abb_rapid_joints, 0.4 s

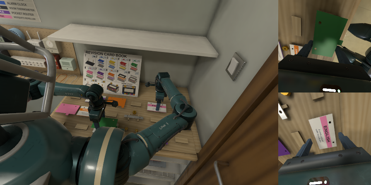R joints 82 49 -86 65 -94 85 -73, 558 -391 56, 0 0 -100, 100 -3 0, 88. L joints 79 2 -85 100 -100 96 5, 343 -77 87, 0 0 -100, -100 2 0, 75. Torso joints 346. Base. Camera -96 -286 700, 76 3 -65, 9 -99 6
T_ROB_R: MoveAbsJ [81.5,49.4,-86.2,64.8,-93.8,85.3,-72.8], vmax, fine, tool0;
T_ROB_R: g_MoveTo 88.2;
T_ROB_L: MoveAbsJ [79.3,2.4,-84.8,99.6,-99.7,96.4,5.0], vmax, fine, tool0;
T_ROB_L: g_MoveTo 75.2;
Set_torso [346.0];
Set_base [0.0,0.0,0.0];

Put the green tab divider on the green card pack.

T_ROB_L: MoveAbsJ [78.4,2.7,-85.6,99.7,-100.9,95.2,5.3], vmax, fine, tool0;
T_ROB_L: g_MoveTo 69.4;
Set_base [-0.2,-0.2,0.0];
